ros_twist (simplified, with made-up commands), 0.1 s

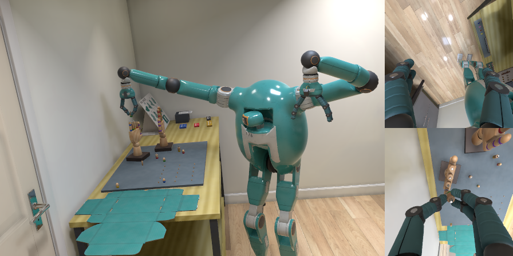R 357 -700 1154, -2 -2 -100, -48 88 -1, 5, tips 0 -11 145, 12 12 146, -12 11 146. L 368 349 1177, 0 0 -100, 0 -100 0, 126, tips 0 75 145, 12 -74 147, -12 -74 147. Base. Camera 1791 761 1560, -79 -56 -26, -56 82 -11

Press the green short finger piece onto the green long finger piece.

right_twist: {linear: {x: -0.004, y: 0.012, z: -0.066}, angular: {x: 0.06, y: -0.01, z: -0.32}}
right_gripper: {position: 0.000}
right_thumb: {thumb_x: 0.000, thumb_y: 0.000, thumb_z: 0.000}
right_index: {index_x: 0.000, index_y: 0.000, index_z: 0.000}
right_middle: {middle_x: 0.000, middle_y: 0.000, middle_z: 0.000}
left_twist: {linear: {x: 0.000, y: 0.000, z: 0.000}, angular: {x: 0.00, y: 0.00, z: 0.00}}
left_gripper: {position: 0.126}
left_thumb: {thumb_x: 0.000, thumb_y: 0.000, thumb_z: 0.000}
left_index: {index_x: 0.000, index_y: 0.000, index_z: 0.000}
left_middle: {middle_x: 0.000, middle_y: 0.000, middle_z: 0.000}
cmd_vel: {linear: {x: 0.000, y: 0.000}, angular: {z: 0.00}}
